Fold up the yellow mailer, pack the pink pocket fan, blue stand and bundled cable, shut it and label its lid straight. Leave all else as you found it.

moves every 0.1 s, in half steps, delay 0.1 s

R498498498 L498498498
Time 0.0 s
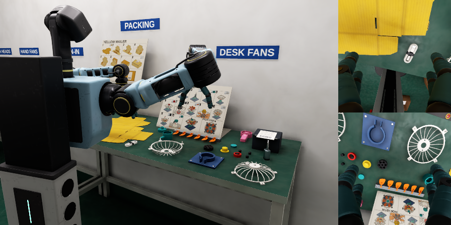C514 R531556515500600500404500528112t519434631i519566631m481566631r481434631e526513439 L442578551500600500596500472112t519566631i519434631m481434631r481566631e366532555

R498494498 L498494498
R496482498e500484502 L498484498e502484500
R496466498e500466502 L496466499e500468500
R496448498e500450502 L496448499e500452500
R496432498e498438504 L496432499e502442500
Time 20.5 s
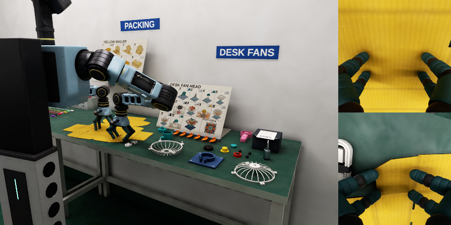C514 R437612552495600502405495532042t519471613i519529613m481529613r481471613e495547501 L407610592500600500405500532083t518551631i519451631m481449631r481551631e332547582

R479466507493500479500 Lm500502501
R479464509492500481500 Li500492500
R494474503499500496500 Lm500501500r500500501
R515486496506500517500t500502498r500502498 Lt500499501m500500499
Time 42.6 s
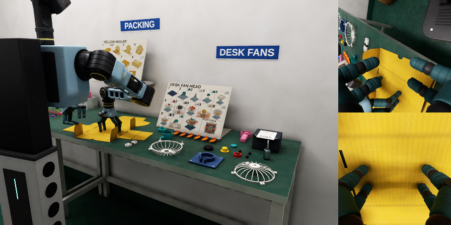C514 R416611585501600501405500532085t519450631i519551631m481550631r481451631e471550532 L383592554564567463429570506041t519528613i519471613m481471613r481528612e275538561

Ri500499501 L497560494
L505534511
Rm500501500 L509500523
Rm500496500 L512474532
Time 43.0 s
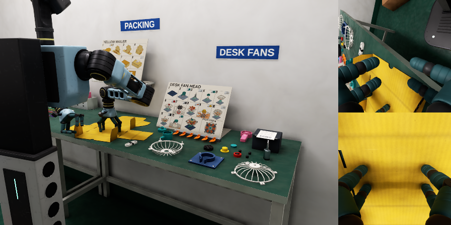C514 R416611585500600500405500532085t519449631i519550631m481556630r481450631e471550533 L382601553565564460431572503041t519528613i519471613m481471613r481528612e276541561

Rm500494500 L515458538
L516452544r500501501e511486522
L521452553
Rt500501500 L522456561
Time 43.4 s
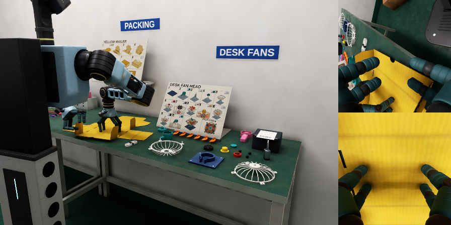C514 R416611585500600500405500532085t519449631i519550631m481552630r481450631e471550533 L384595558565565460430572503041t519528613i519471613m481471613r481529613e277539563

L525464568
L527474572
Ri500499501 L529486574
Rt500501501m500499501 L529498572
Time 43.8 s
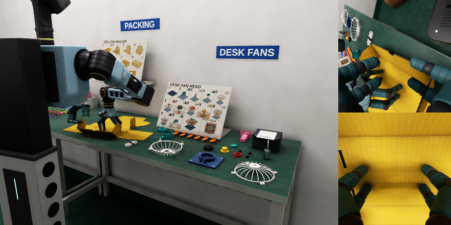C514 R416611585500600500405500532085t519449631i519550631m481551630r481450631e471550532 L387589568565565460430572503041t519528613i519471613m481471613r481528613e281540567

L525508568r500501500
L523514559
L515512540
Rt500502500i500499501 L511508524r500503501
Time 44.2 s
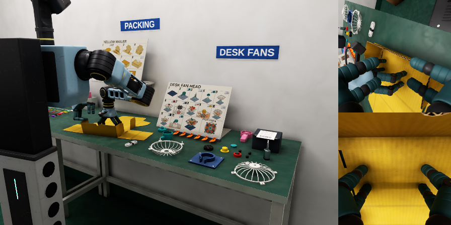C514 R416611585500600500405500532085t519449631i519550631m481550631r481450631e471550533 L391590578565565460430572503041t519528613i519471613m481471613r481527612e286542570

L505506509500500500500
hold
hold
Ri500498501 L495474509r500504502
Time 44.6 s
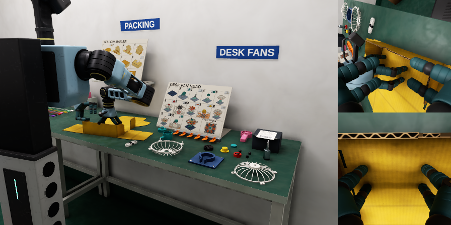C514 R416611585500600500405500532085t519450631i519551631m481551631r481450631e471550532 L391591580565565460430571503041t519528613i519471613m481471613r481527612e287543571

L486452518504500502500
Rt500502501m500499500 L467452536513502512500
L447472548523504521500
L434496558531506528500r500500499
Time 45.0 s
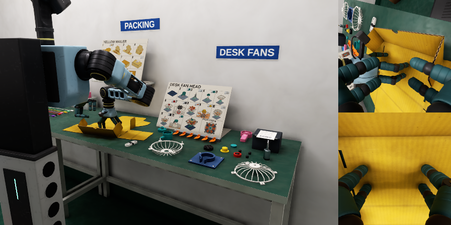C514 R416611585500600500405500532085t519449631i519551631m481551631r481450631e471550532 L388585584563568462428569506041t519528613i519471613m481471613r481530614e285539571

L427508563532506532500r500499499
Rt500503500i500498501m500499500 L425514563534506533500e484464502
L425516563534506535500
Rm500498500 L425520563536506535500
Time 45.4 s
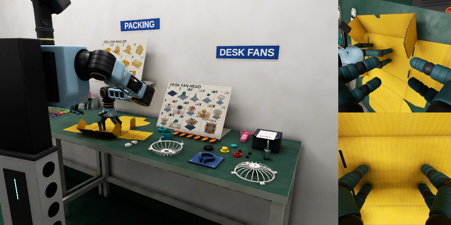C514 R416611585500600500405500532085t519449631i519550631m481550631r481450631e471550532 L376586593549583474418554519041t519528613i519471613m481471613r481529613e282533572

L426526559534506537500
Rm500499501 L425536553529504538500
Rt500503501i500497501m500501500 L426550545527502542500
Rm500501500 L429570535521502543500
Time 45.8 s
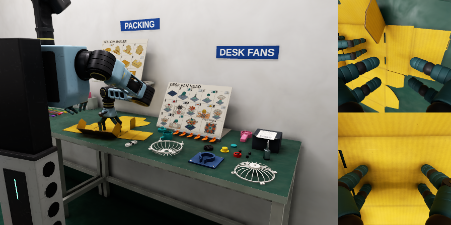C514 R416611585500600500405500532085t519450631i519551631m481549631r481450631e471550532 L364591603532594488410534529041t519528613i519471613m481471613r481529613e281531571

L436586526517500541500
L458596517512500530500
L477592507508500519500
L492568501
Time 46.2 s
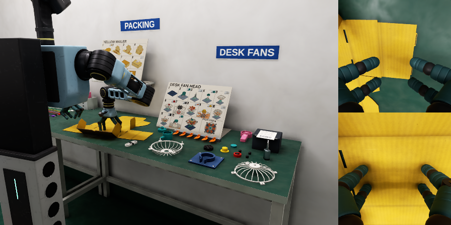C514 R416611585500600500405500532085t519450631i519551631m481550631r481450631e471550532 L354604607513599496406513531041t519528613i519471613m481471613r481529613e283534572

Ri500497500 L500538498
hold
L502504498
hold
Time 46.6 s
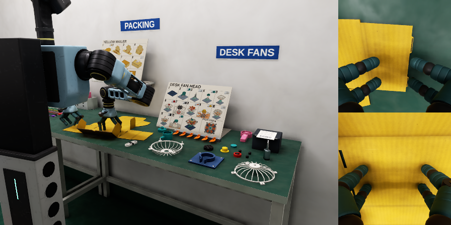C514 R416611585500600500405500532085t519450631i519551631m481549631r481450631e471550532 L354610607510599497406510531041t519528613i519471613m481471613r481529613e284536572

Ri500496501
Rm500502501 L502502500
L502516500
L504528499
L506528499
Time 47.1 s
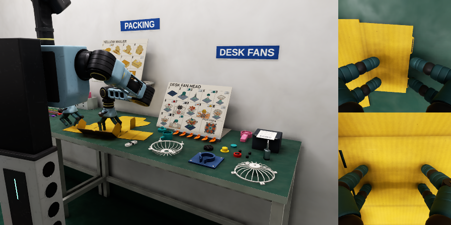C514 R416611585500600500405500532084t519450631i519550631m481550631r481450631e471550532 L354612607510599497406510531041t519528613i519471613m481471613r481529613e285537572

Rm500502500 L508518497
L508508497
L511502495
Rt500504500 L509500495
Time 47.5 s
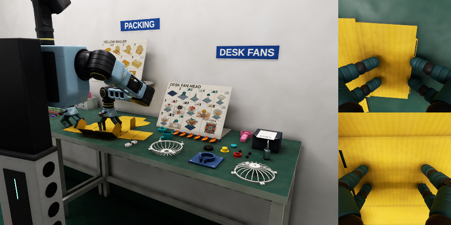C514 R416611585500600500405500532084t519450631i519550631m481549631r481450631e471550532 L354614607510599497406510531041t519529613i519471613m481471613r481529613e286538572

L508498497
L506496497502500502500
Rm500503500 L506492497501500506500
L506486497504500513500
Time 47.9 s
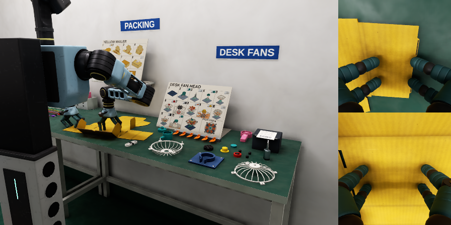C514 R416611585500600500405500532084t519450631i519550631m481549631r481450631e471550532 L355614607508600497406509532042t519529613i519471613m481471613r481529613e286538573

L509478495506500517500
Rt500503501i500496501 L513472494507500523500
L517468494511500528500t500499499r500499499
L521466493510500532500e546494532
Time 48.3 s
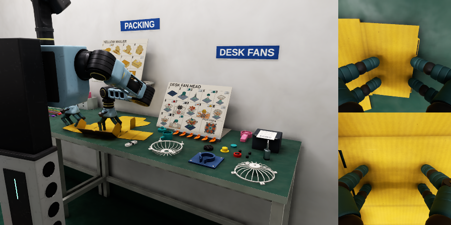C514 R416611585500600500405500532084t519450631i519550631m481549631r481450631e471550532 L355610606498600501405498532042t519530614i519471613m481471613r481530614e289538575

L525466491512500534500e554498533
L532468488512500534500e562500534
Rm500504500 L534470486512500534500
L538474487512500532500t500498498r500498498
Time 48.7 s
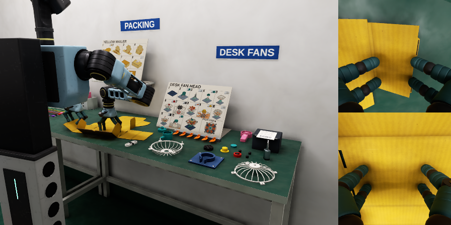C514 R416611585500600500405500532084t519450631i519550631m481549631r481450631e471550532 L358605606480598507407479531042t519530614i519471613m481471613r481530614e298538580

Rr500500501 L538478487510500532500
Ri500495500 L534486488509500525500r500497498
Rt500502501 L523492491t500498498
L500496500500500500500
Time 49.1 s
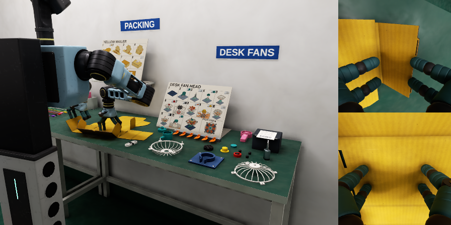C514 R416611585500600500405500532083t519450631i519550631m481550631r481450631e471550532 L362602604465593512412463530041t519529613i519471613m481471613r481529613e308538584

L484494512494500483500
L499494536490500470500
Ri500497501 L527490560488500466500t500500501r500501500
L560492580487500464500t500501501r500501501
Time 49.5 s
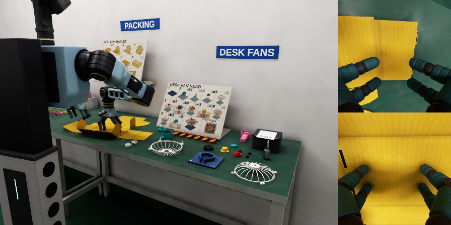C514 R416610585501600500405501532082t519450631i519549631m481550631r481450632e471550532 L362601608476597508408475531040t519527612i519471613m481471613r481527612e303537583

Ri500498501r500500499 L581496589487500462500
Rm500504499 L590512584487500460500r500501501
L589530574489500460500
Ri500498501 L572552548490500464500
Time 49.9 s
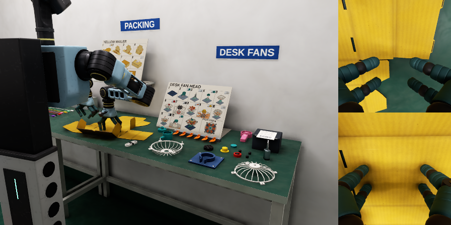C514 R416611585500600500405500532082t519451631i519549631m481552631r481450631e471550533 L375602621496600500405496532040t519528612i519471613m481471613r481528613e311538585

Rt500501500m500499500 L553564523492500471500
Ri500499501 L529552506495500479500
Rm500497501 L514532500
hold
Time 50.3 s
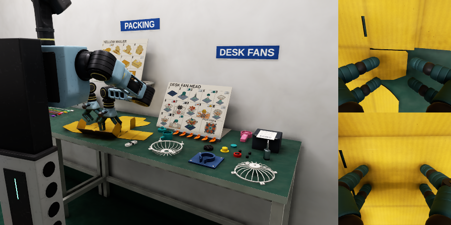C514 R416611585500600499405500532082t519450631i519549631m481552631r481450631e471550532 L382610624509600496406510532040t519528612i519471613m481471613r481529613e315543584

L502506498
Ri500500501r500500501
Rm500498500
Rt501501501
Ri500501501
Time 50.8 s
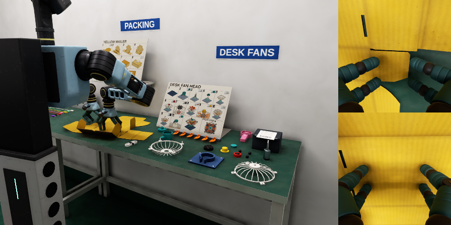C514 R416611585500600500405500532082t519450631i519549631m481550631r481450631e471550532 L382611624510599496406511532040t519528612i519471613m481471613r481529613e315543583

hold
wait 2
Rt501500500i500502500 L500516498
Rt501500500 L500528498502498500500
Rt500500499 L502530496
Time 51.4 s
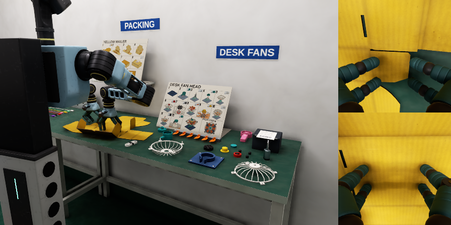C514 R416610585500600500405500532082t519450631i519549631m481550631r481450631e471550533 L382612624510599496406510532040t519528612i519471613m481471613r481529613e315544583

L506518497
Ri500503500 L508508497
L511502495
hold
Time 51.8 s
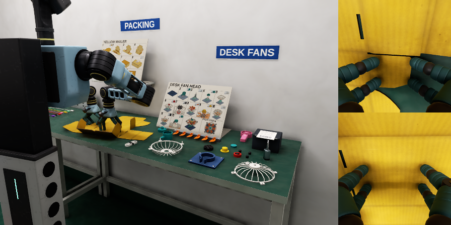C514 R416611585500600500405500532082t519451630i519549631m481550631r481450631e471550532 L383614624510600498405510531041t519528612i519471613m481471613r481529613e316544583

L508498497t500501501
L506494497500500502500
Ri500504500 L506490497501500504500
L506486497503500508500
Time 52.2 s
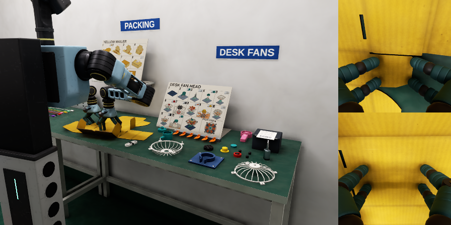C514 R416611585500600500405500532082t519451630i519549631m481550631r481450631e471550532 L383614623509600498405509531042t519529614i519471613m481471613r481529613e317544583

L506478497505500511500
L511472495504500515500t500499499e523480511
Rm500501500 L515468496506500519500r500499499
Rt500499501i500505501 L521464493507500523500
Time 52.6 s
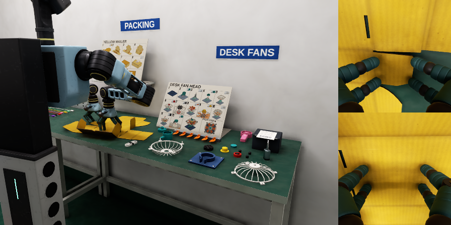C514 R416611585500600500405500532082t519451630i519549631m481550631r481450631e471550532 L384610623502600500405502531042t519530614i519471613m481471613r481529614e319542584

L521464493507500521500t500498499
L506472499501500504500
Rm500499500 L485486506494500483500t500498498r500499499
Ri500506500 L464510511488500466500
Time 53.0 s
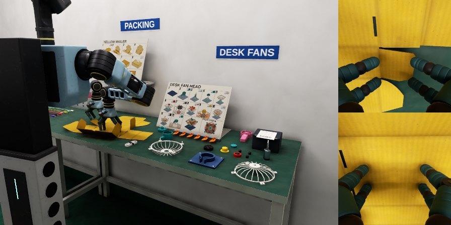C514 R416610585500600500405500532082t519451631i519549632m481550631r481451631e471549532 L386606623496600501405496531041t519528613i519471613m481471613r481529613e321540586

Rr500499500 L456532514485500460500t500501500
L464542511487500460500t500501501
L481542508487500462500
Rt499498500i500506499r500499500 L496530503490500468500
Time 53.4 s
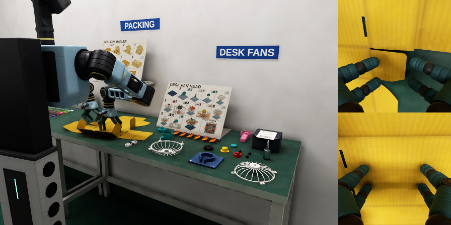C514 R416610585500600500405500532082t519451631i519549632m481550631r481450631e471550532 L380611624518598494407519531041t519529613i519471613m481471613r481528612e311543582

L504516499493500475500
L510506497496500483500
Rr500499500 L513498496
Rt500498499i500507499 L515484494497500492500
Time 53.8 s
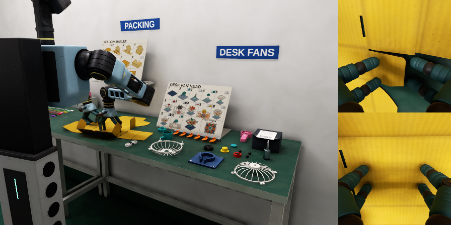C514 R416611585500600500405500532082t519451631i519549631m481550631r481450631e471550532 L381612624529595491409530530041t519529613i519471613m481471613r481528612e309545581

L515470494497500492500
Rr500499500 L519456492495500489500
Rt500499500m500500501 L525452491495500489500
Rt500501500 L538454487496500487500
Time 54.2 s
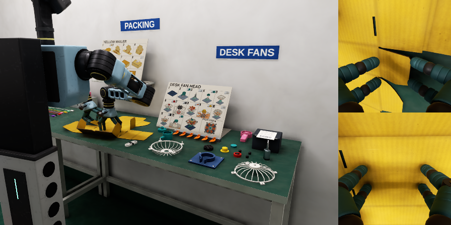C514 R416611585500600500405500532084t519449630i519549631m481550631r481450631e471550532 L384607623533594489411535529041t519529613i519471613m481471613r481528613e308544581

Ri500507499 L553462483496500487500r500501501
Rt500502501i500502500m500501500r500499501 L570472475494500485500
Ri500497500 L584486471494502483500e534508504
Rt500503501i500495501 L584498473494500483500e536512503
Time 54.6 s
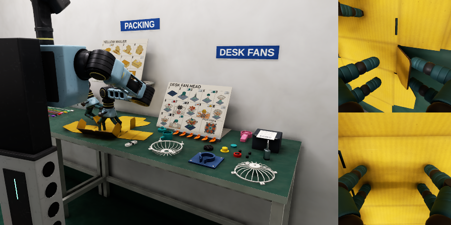C514 R416611585500600501405500532090t519449631i519555630m481549631r481449631e471550532 L393602620540591487414542529041t519529613i519471613m481471613r481529613e311545581

L578506474494500483500e536514501
L568524475496500487500
Rt500503501i500496501m500501501 L559536477497500492500
L544544486r500499500
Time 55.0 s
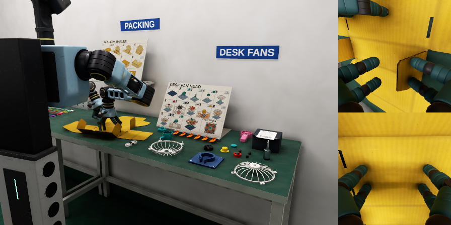C514 R416611585501600501405500532088t519449631i519553631m481550631r481450631e471550532 L404604616546587485417549528041t519529613i519471613m481471613r481529613e317547582

Ri500495501m500502501 L530544490
L519536494r500499499
Ri500495500r500499500
Ri500495500 L500488500
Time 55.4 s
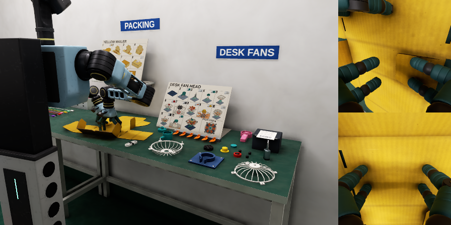C514 R416611585500600501405500532086t519449631i519552631m481550631r481450631e471550532 L408609615547587484418550527040t519528612i519471613m481471613r481528612e320549581

Rt500504500i500495500 L494456503500500498500t500509507i500491507m500491507r500510508
L483420508499498494500t500521518i500483517m500483517r500519518
Ri500497501 L470402510493496491500t500538517i500468517m500468517r500533518
Rt500503501 L452408516479486487500t500532511i500469511m500469511r500531511
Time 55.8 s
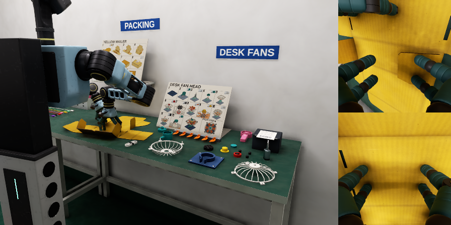C514 R416611585500600501405500532083t519450631i519549631m481550631r481451631e471550532 L406600616549586485418552526077t519549629i519456627m481456627r481545627e316547582

Rt500503501m500501500 L437426522465474487500t500517504i500478504m500478504r500521504
L428452527453462490500t500503500
Ri500498501 L426472527446456493500
L428488527444452495500t500499499e461496489
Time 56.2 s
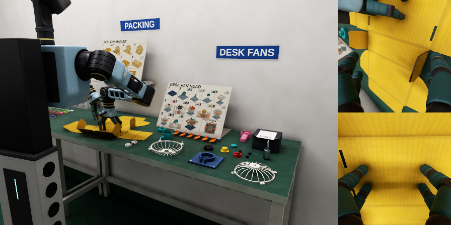C514 R416611585500600500405500532083t519450631i519549631m481550631r481450631e471550532 L396591619557578477419559501112t519566632i519434631m481434631r481566631e308545581

L430492525444452495500
L432496525442452497500
Ri500499501r500498500 L437498522442454497500
Rt500504501 L449502520442456498500
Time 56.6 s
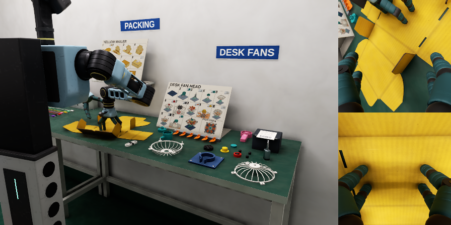C514 R416611585500600500405500532083t519450631i519549631m481550631r481450631e471550532 L385589623567568470426556462112t519566631i519434631m481434631r481566631e303545579

L462506515441456500500
L475508509439458502500
Ri500500501 L487510506439460504500
L496514503437462504500
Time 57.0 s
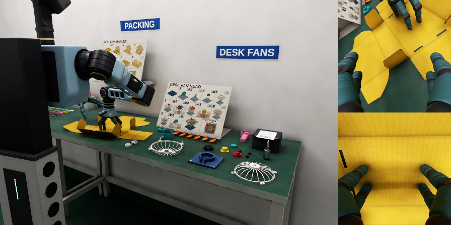C514 R416611585500600500405500532083t519450631i519549631m481550631r481450631e471550532 L380590625574558466438538431112t519566631i519434631m481434631r481566631e302547578

L504516501437464504500
Ri500501500 L510518499437464504500
Rt500504500 L512520498437466504500
Rm500501499 L519524496435466504500
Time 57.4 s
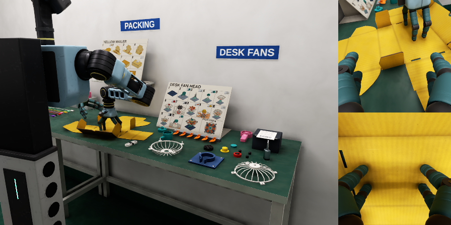C514 R416611585500600500405500532083t519450631i519549631m481550631r481450631e471550532 L381592625580547463454510412112t519566631i519434631m481434631r481566631e306549578

L525528493437466504500e527518497
Ri500501500 L546538484450474500500e533520492
Ri500502500 L566544474466482498500
Rm500499501 L579538470482490496500
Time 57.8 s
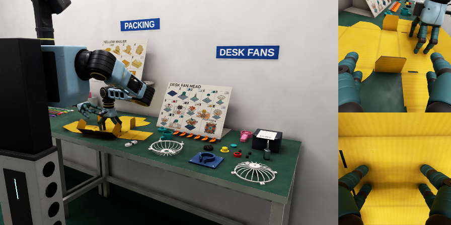C514 R416611585500600500405500532082t519450631i519549631m481551630r481450631e471550532 L387597623586536463467482407112t519566631i519434631m481434631r481566631e311552577

Ri500502501 L579526470
L555512477
L532504486
Rt500503501i500503501r500497500
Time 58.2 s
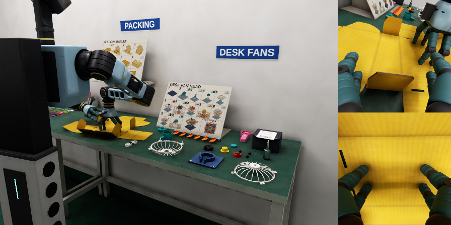C514 R416611585500600500405500532082t519450631i519549631m481551631r481450631e471550532 L397600619587533464469480407112t519566631i519434631m481434631r481566631e316555576

Rm500498500
hold
L500500500
hold
Rm500501500 L495500489
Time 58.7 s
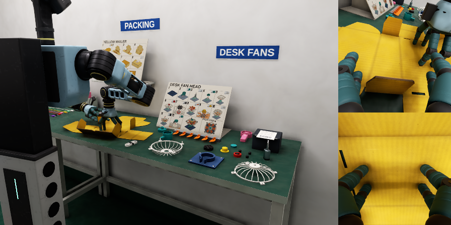C514 R416611585500600500405500532082t519450631i519549631m481550631r481450631e471550532 L397600619587534464469480407112t519566631i519434631m481434631r481566631e316555576

Ri500504500m500501500 L493498479
L490488470
Rt500502501 L490476470498500498500
L488464468497498494500
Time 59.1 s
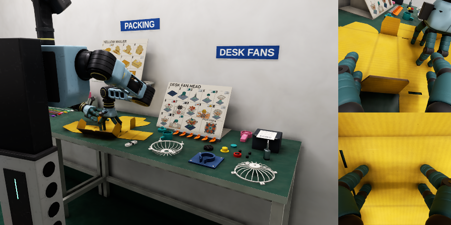C514 R416611585500600500405500532082t519451631i519549631m481550631r481450631e471550532 L396599616587534464469480407112t519566631i519434631m481432630r481566631e310556574

L485458462495498491500
Ri500505499 L482456451496498487500m500506503
Rt500502500 L481458443496498487500m500508504
L478466433494498485500m500511505
